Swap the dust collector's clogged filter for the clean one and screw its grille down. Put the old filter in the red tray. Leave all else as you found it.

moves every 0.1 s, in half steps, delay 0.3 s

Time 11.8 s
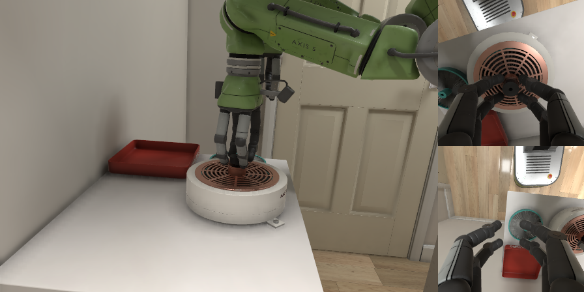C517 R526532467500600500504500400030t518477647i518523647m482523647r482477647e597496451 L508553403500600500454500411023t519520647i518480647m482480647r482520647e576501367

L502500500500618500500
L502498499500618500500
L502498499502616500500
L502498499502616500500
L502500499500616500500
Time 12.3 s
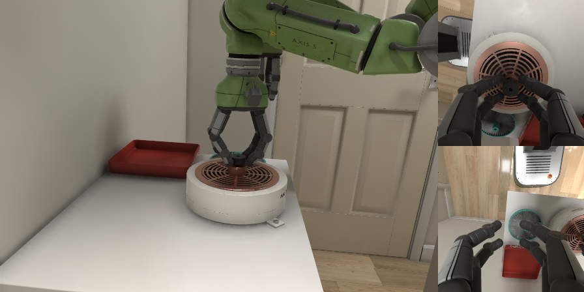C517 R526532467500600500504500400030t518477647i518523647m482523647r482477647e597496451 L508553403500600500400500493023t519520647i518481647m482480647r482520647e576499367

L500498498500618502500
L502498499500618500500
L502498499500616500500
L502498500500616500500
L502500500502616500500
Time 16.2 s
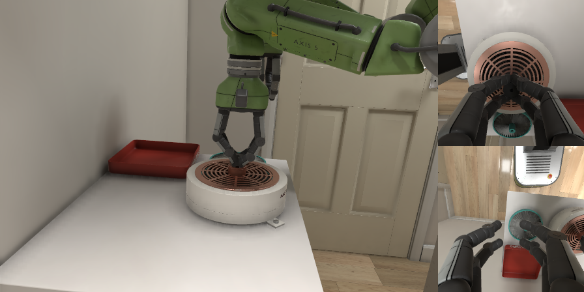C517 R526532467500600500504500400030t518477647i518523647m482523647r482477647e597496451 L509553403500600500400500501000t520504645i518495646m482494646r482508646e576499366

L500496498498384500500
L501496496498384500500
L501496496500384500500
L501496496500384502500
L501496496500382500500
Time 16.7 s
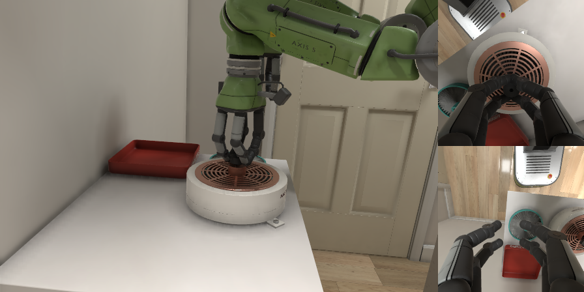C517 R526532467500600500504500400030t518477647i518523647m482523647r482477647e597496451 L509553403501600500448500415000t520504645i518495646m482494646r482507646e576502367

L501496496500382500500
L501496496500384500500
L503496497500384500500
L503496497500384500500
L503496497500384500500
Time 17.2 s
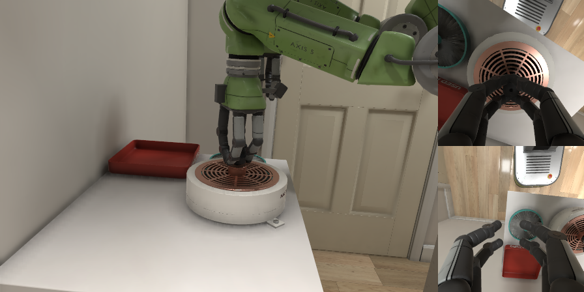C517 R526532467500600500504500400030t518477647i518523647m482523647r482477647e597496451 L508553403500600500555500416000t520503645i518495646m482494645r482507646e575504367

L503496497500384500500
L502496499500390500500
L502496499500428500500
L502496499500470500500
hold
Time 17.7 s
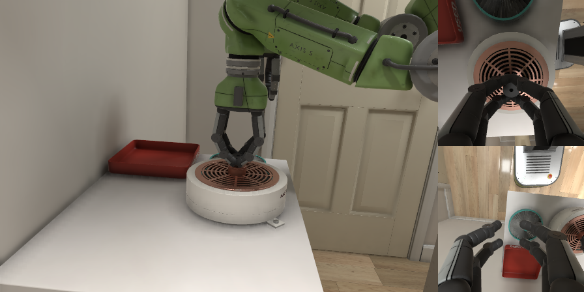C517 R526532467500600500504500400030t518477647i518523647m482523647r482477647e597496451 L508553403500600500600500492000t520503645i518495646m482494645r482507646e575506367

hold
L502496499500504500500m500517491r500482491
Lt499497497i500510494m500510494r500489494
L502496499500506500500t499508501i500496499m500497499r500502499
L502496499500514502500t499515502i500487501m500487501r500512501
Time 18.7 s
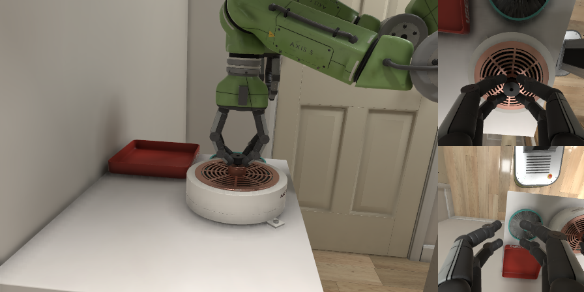C517 R526532467500600500504500400030t518477647i518523647m482523647r482477647e597496451 L509553403500600500599500490019t519518646i518483646m482483646r482517646e575506367

L502500499500616500500
L502498499500616500500
L502498499500616500500
L502498499500618500500
L502498499500618500500
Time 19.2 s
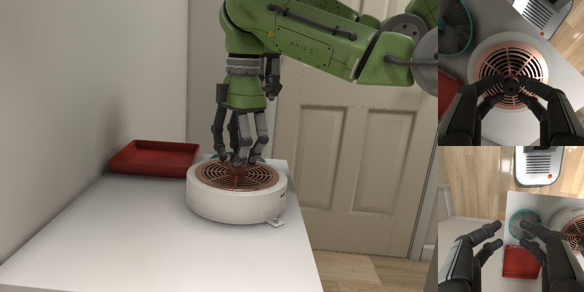C517 R526532467500600500504500400030t518477647i518523647m482523647r482477647e597496451 L508553403500600500544500410024t518520647i518480647m482480647r482520646e575504367

L502500499500616500500
L502500499500616500500
L502498499500616500500
L502498499500618500500
L502498500500618500500
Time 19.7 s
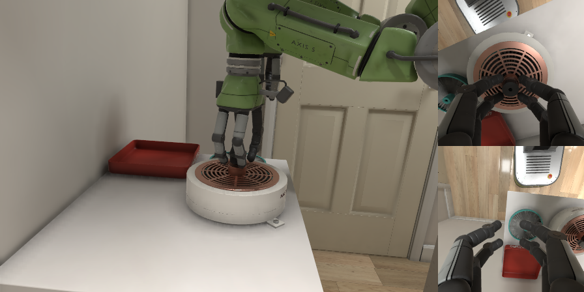C517 R526532467500600500504500400030t518477647i518523647m482523647r482477647e597496451 L508553403500600500445500416024t518520647i518480647m482480647r482520646e575502367

L502500499500616500500
L502500499500616500500
L500498498502616500500
L502498499500616500500
L502498499500616500500
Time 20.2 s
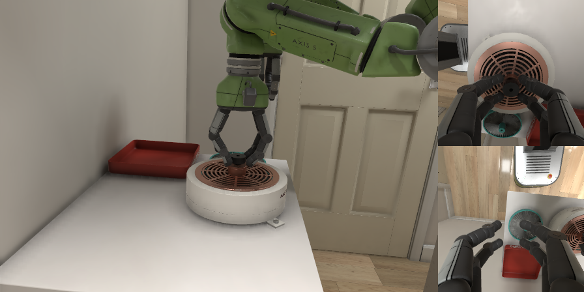C517 R526532467500600500504500400030t518477647i518523647m482523647r482477647e597496451 L509553403500600499400500504024t518520647i518480647m482480647r482520646e576500367

L502498500500616500500
L502498499500616500500
L502500499502618500500
L502498499502618500500
L502500499500616500500
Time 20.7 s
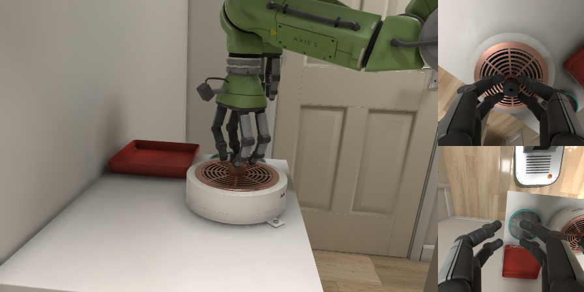C517 R526532467500600500504500400030t518477647i518523647m482523647r482477647e597496451 L509553403500600499451501587024t518520647i518480647m482480647r482520646e576497367

L500498498500616500500
L500498500500616500500
L500498498500610500500
L504500499500572500500
hold
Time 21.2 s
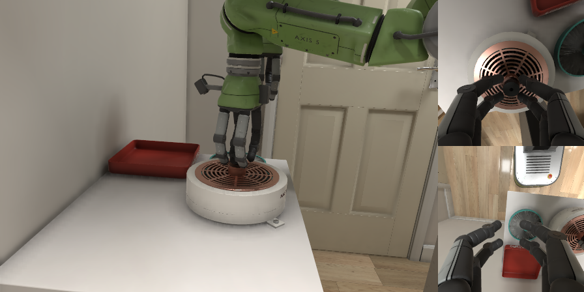C517 R526532467500600500504500400030t518477647i518523647m482523647r482477647e597496451 L508553403500600500550500587024t518520647i518480647m482480647r482520646e576494366

hold
hold
L500498500t500494500i500505500m500505500r500495500
L500498500500496500500
L500500500500494500500t500494500i500505500m500505500r500495500
L500500498500494500500t500494500i500505500m500505500r500495500
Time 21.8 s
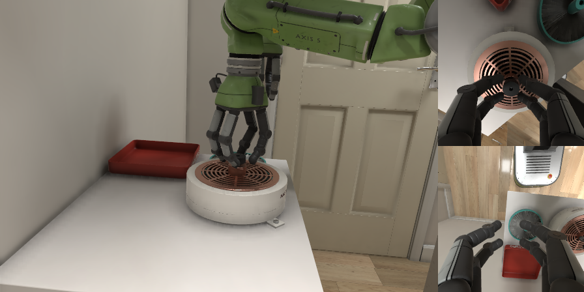C517 R526532467500600500504500400030t518477647i518523647m482523647r482477647e597496451 L509553403500600500581500559024t518520647i518480647m482480647r482520646e576493366

L500498498502494500500t500494500i500505500m500505500r500495500
L502498499502486500500t500497500i500505500m500505500r500495500
L502498499500450500500t500500499i500505500m500505500r500500499
L500498498498412500500i500505500m500501500r500501500
L500500498500390500500t500492497i500506497m500508496r500493497
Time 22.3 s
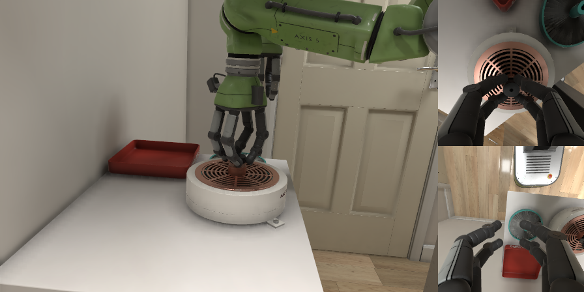C517 R526532467500600500504500400030t518477647i518523647m482523647r482477647e597496451 L508553403500600500578499563007t518511648i518488647m482487647r482513647e576493366

L502500499500384502500t500487495i500512494m500515493r500484494
L502498499500384502500t500484493i500517490m500520489r500479490
L502498500500384500500m500519491
L500496498500384500500r500482492
L500496498500382500500i500515492r500483492
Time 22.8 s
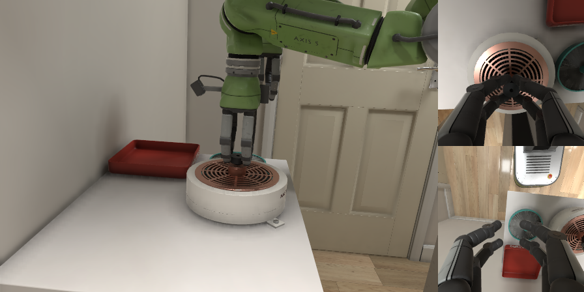C517 R526532467500600500504500400030t518477647i518523647m482523647r482477647e597496451 L508553403500600500507500600000t518508646i518493645m482491646r482510646e576495366

L500496498500382500500
L500496500500384500500
L500496500500384500500
L500496500500384500500
L500496500498384500500
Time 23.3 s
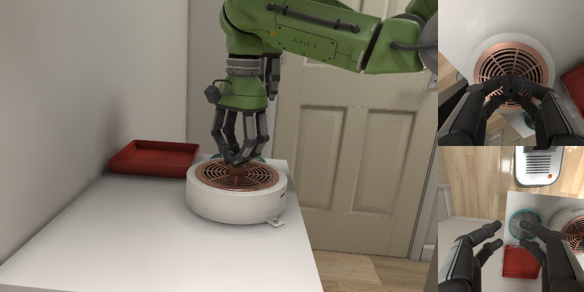C517 R526532467500600500504500400030t518477647i518523647m482523647r482477647e597496451 L508553403500600500418500558000t519506645i518494645m482491646r482509645e576498366

L500496500498384500500
L500496500500384502500
L500496500500382502500
L500496500500382500500
L500496500500384500500
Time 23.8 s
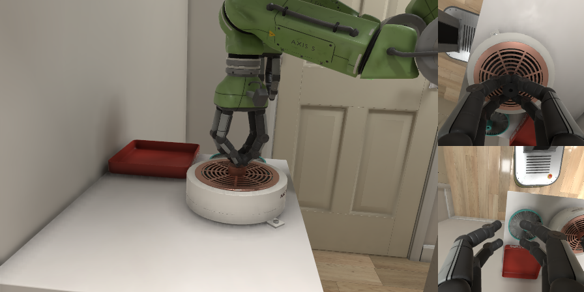C517 R526532467500600500504500400030t518477647i518523647m482523647r482477647e597496451 L509553403501600500408501461000t519506645i518493645m482491646r482508645e575501367

L498496500500384500500
L498496500500384500500
L499496498500384500500
L499496498500384500500
L499496498500382500500
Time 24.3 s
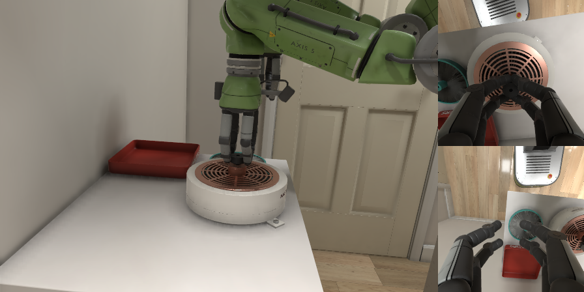C517 R526532467500600500504500400030t518477647i518523647m482523647r482477647e597496451 L509553403500600500486500401000t519506645i518493645m482491646r482508645e575503367

L499496498500382502500
L499496498500384502500
L499496498500384500500
L499496498500384500500
L500496498500390500500
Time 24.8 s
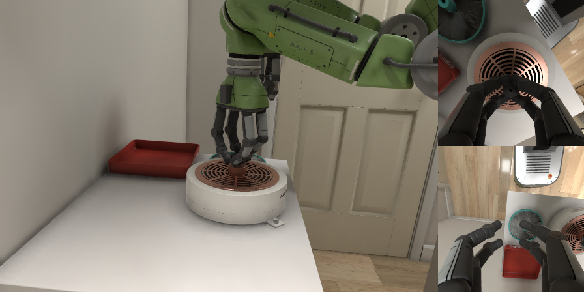C517 R526532467500600500504500400030t518477647i518523647m482523647r482477647e597496451 L509553403500600500578500437000t519506645i518493645m482491646r482508645e575505367

L500496498500428500500
hold
hold
hold
L500496498500502502500t499491496i500513494m500515493r500486493
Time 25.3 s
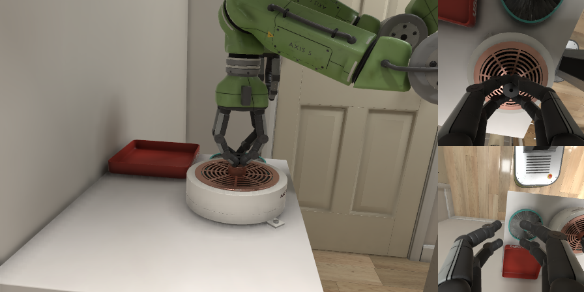C517 R526532467500600500504500400030t518477647i518523647m482523647r482477647e597496451 L508553403501600500599499514000t519506645i518494645m482492646r482508645e574506367

L500496498500504502500t499500499i500503498m500505497r500496497
L500496498500506500500t499510501i500491501m500493500r500507500
L500496498500514500500t499513501i500487502m500489501r500510501
L500496498502550500500t499513501i500486502m500488501r500510501
L504500499500590500500i500491501m500492501r500508501
L505502497500612500500t500502500i500497500m500497500r500503500
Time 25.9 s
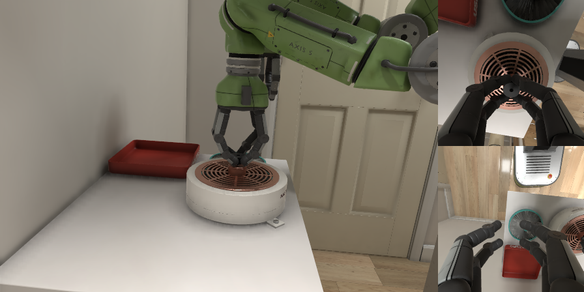C517 R526532467500600500504500400030t518477647i518523647m482523647r482477647e597496451 L508553403500600499599500512001t519509646i518492645m482490646r482511645e574506367

L502500499500616500500t500499500
L502498499500616500500i500501500m500501500r500499500
L502498500500616500500
L502498500500616500500
L502500499500616500500
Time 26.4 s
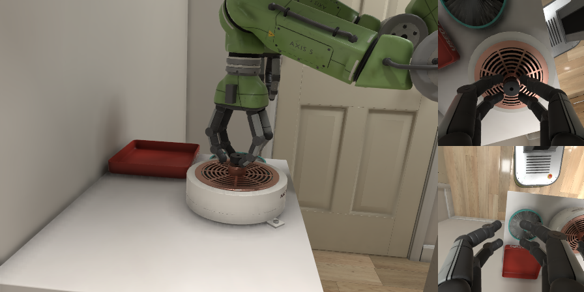C517 R526532467500600500504500400030t518477647i518523647m482523647r482477647e597496451 L508553403500600500582500443025t518521647i518480647m482480647r482521646e575506367

L502500499500618500500
L502500499500618500500
L502498499500616500500
L500498498500616500500
L500498498500616500500
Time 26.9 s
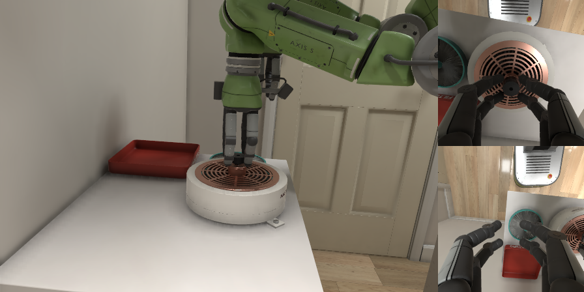C517 R526532467500600500504500400030t518477647i518523647m482523647r482477647e597496451 L508553403500600500493500400024t518520646i518480647m482480647r482520647e575504367

L502498499500618500500
L502498499500616500500
L502500499500616500500
L502500500500616500500
L502498500502618500500
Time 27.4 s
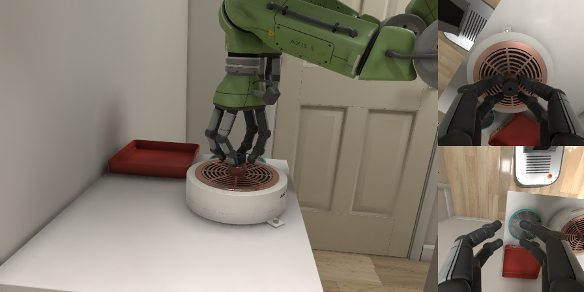C517 R526532467500600500504500400030t518477647i518523647m482523647r482477647e597496451 L508552403500600500411500454024t518520646i518480647m482480647r482520647e575502367

L502498499502618500500
L502498499500616500500
L502498499500616502500
L502500499500616500500
L500500498500616500500
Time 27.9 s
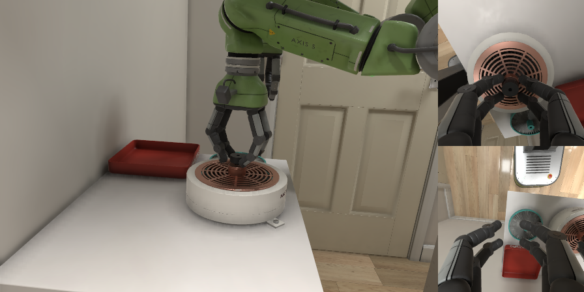C517 R526532467500600500504500400030t518477647i518523647m482523647r482477647e597496451 L508553403501600500415500553024t518520646i518480647m482480647r482520647e575499367

L502498499500616500500
L502498499502618500500
L502498499502618500500
L502500499500616500500
L502500499500608500500
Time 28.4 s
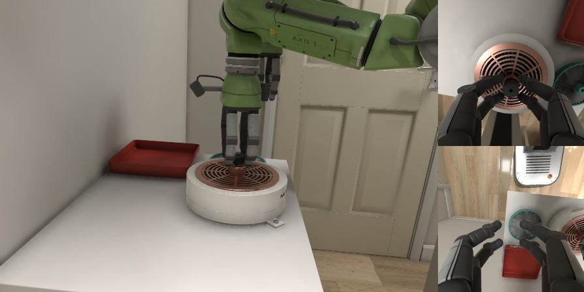C517 R526532467500600500504500400030t518477647i518523647m482523647r482477647e597496451 L508553403500600499501501600024t518520646i518480647m482480647r482520647e576496367

L500498498500570500500
Re500502500 L500498498500530500500e500482500
hold
hold
hold
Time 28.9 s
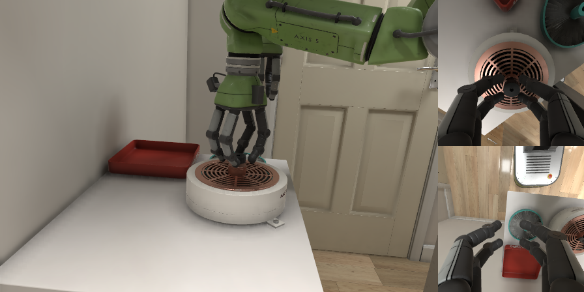C517 R526532467500600500504500400030t518477647i518523647m482523647r482477647e597496451 L508553403500600500581500559024t518520646i518480647m482480647r482520647e576493366

L502498500502496500500t500497500i500503500m500503500r500497500
L502498499500494500500t500495500i500505500m500505500r500495500
L502498499500494500500i500505500m500505500
L502498499500494500500t500495500i500505500m500505500r500495500
L502500499500494500500t500495500i500505500m500505500r500495500
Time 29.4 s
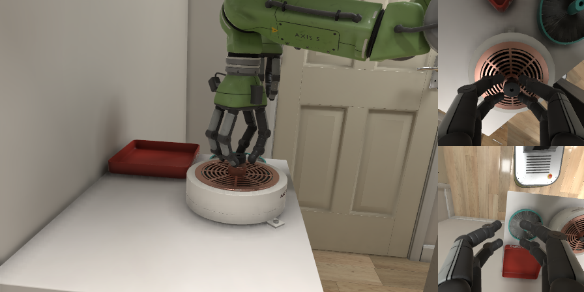C517 R526532467500600500504500400030t518477647i518523647m482523647r482477647e597496451 L508553403500600500581500559023t518520646i518481647m482481647r482520647e576492366

L502500499500488500500t500495500i500505500m500505500r500495500
L502498500500452500500t500498500i500505500m500505500r500495500
L502498499500412502500t500501500i500505500m500505500r500495500
L500498498500388502500i500506500m500501500r500494500
L500500498500384500500i500506499m500500499r500493499
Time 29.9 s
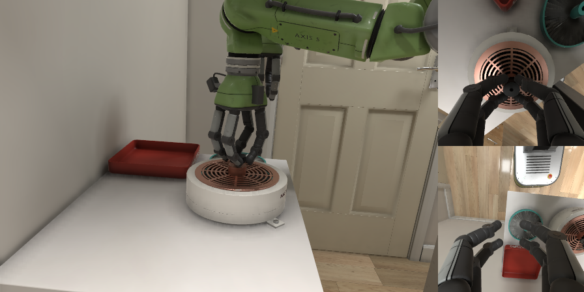C517 R526532467500600500504500400030t518477647i518523647m482523647r482477647e597496451 L508553403501600500577500564008t518512647i518488647m482488647r482513647e576492366

L500500500500384500500t500497499i500505498m500506498r500495498
L500500500500384500500t500491496i500511494m500514494r500488494
L500498500500382500500t500487494i500518490m500521490r500481490
L500498500500382500500t500487494i500521489m500522489r500479489
L500498500500384502500t500488495i500519490
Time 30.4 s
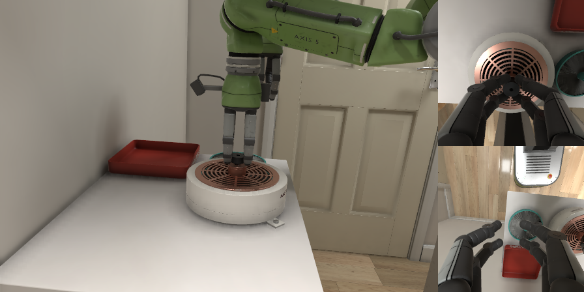C517 R526532467500600500504500400030t518477647i518523647m482523647r482477647e597496451 L508552403500600500497500600005t518513647i518492648m482489647r482510648e576495366

L500496500500384502500
L500496500500384502500
L498496500500384500500
L498496500500384500500
L499496498500382500500
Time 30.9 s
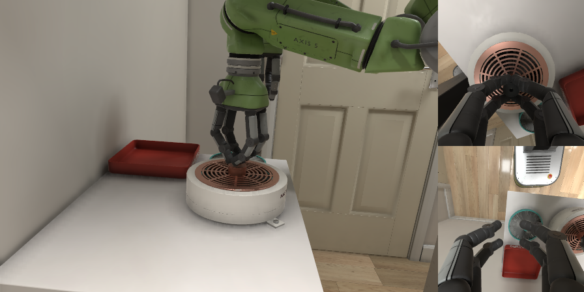C517 R526532467500600500504500400030t518477647i518523647m482523647r482477647e597496451 L509553403500600500413500549000t519507644i518494646m482494646r482507646e576498366

L500496498500382500500
L500496498500384500500
L500496498500384500500
L500496498498384500500
L500496498498384500500
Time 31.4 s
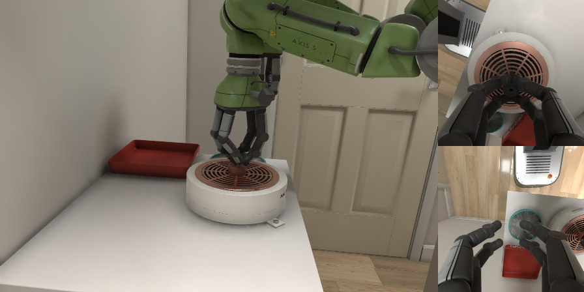C517 R526532467500600500504500400030t518477647i518523647m482523647r482477647e597496451 L509553403500600500413501451000t519506644i518494646m482494646r482507646e576501367

L500496498500384502500
L500496498500384502500
L500496498500384500500
L500496498500384500500
L500496498500382500500
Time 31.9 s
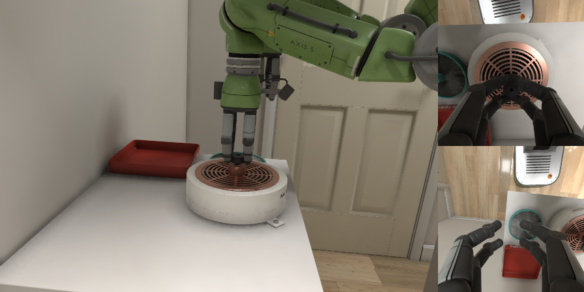C517 R526532467500600500504500400030t518477647i518523647m482523647r482477647e597496451 L509553403500600500496500400000t519506644i518494646m482494645r482507646e575503367

L500496498500382500500
L503496497500384500500
L502496499500384500500
L502496499500390502500
L502496499500428502500
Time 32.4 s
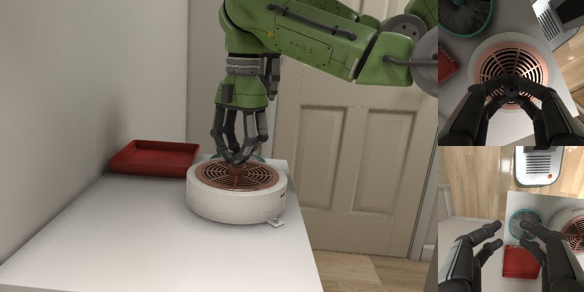C517 R526532467500600500504500400030t518477647i518523647m482523647r482477647e597496451 L508553403500600500584499445000t519506645i518494646m482495645r482507646e575505367

hold
Lt499493497i500516493m500515493r500484493
Lt499495498i500513494m500512495r500487494
hold
Lm500513494
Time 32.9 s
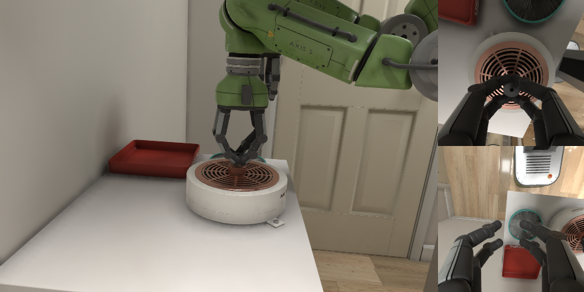C517 R526532467500600500504500400030t518477647i518523647m482523647r482477647e597496451 L508553403500600499599500514000t519506645i518494646m482495645r482507646e575506367

L502496499r500486494
hold
L504496499
hold
Lt499493497i500515493m500514493r500484493
Lt499491496i500517492m500516492r500483492
Lt499494497i500514493m500513493r500486493
L502496500500502500500t499504499i500501497m500500497r500499497
L502496500500504500500t499515501i500486500m500485500r500514500
L502496499500506500500t499518501i500481500m500480500r500518500
L502494499502530500500t499518502i500479501m500479501r500519501
L504498499500570500500t500508501i500488500m500488501
